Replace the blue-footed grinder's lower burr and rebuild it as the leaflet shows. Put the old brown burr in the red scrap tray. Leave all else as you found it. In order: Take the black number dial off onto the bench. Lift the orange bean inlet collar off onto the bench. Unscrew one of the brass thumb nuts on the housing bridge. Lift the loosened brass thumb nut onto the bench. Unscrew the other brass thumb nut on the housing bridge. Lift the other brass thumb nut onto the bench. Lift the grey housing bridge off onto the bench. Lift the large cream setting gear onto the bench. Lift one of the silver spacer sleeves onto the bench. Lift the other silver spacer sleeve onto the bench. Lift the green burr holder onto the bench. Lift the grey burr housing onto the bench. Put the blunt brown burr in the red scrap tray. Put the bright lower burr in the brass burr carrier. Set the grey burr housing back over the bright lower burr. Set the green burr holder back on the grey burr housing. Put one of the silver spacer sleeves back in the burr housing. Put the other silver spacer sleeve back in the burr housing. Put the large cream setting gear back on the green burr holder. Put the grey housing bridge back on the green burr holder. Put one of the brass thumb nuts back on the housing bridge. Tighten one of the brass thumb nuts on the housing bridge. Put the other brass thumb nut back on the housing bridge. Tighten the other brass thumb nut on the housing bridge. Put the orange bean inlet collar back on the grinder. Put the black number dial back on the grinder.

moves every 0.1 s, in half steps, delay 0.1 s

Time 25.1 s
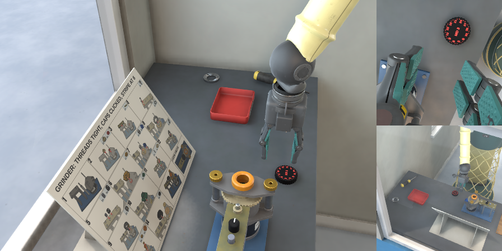C539 R540652416499600500597501475054e612499434

R446444436e501498470
R442460432e490512464
R441480429
R440496431
R451506441
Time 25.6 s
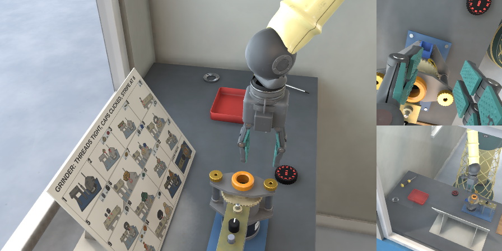C539 R525641398500600500597500475054e609503423

R465510456
R478506474
hold
R498500498
hold
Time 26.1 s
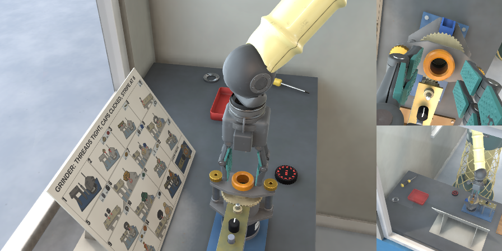C539 R518642390500600500597500475054e606507419

hold
R500512500500498500500
R500522502
R500526502
R500520500e490512509
